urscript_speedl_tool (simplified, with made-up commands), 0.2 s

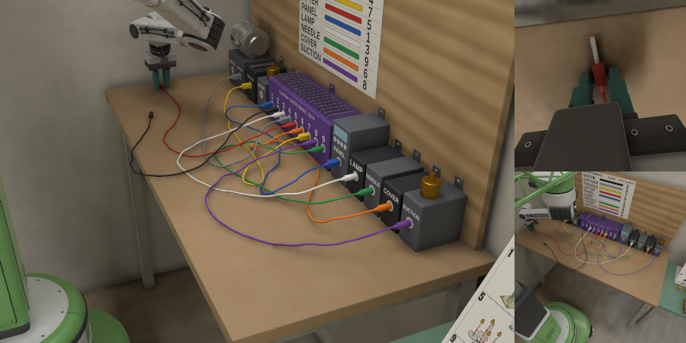R -338 698 1912, -9 98 17, 90 0 45, 24. Base. Camera 1553, -1 48 88, 100 2 0

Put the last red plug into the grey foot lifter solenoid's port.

speedl(in_tool([0.000, 0.001, 0.003, 0.00, 0.00, 0.00]), a=5)
rq_move(255)
set_base([0.000, 0.000, 0.00])
